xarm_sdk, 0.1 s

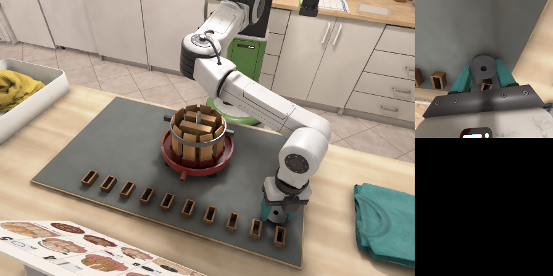R 908 209 31, 0 0 -100, -31 95 0, 53. Base. Camera 1292 97 614, -71 -15 -69, -24 97 5
arm.set_servo_cartesian([907.7, 209.4, 31.1, 180.0, 0.0, -161.7])
arm.set_gripper_position(482)
base.move(0.0, 0.0, 0.0)

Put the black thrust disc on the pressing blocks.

arm.set_servo_cartesian([904.0, 203.6, 68.6, 180.0, 0.1, -161.7])
arm.set_gripper_position(392)
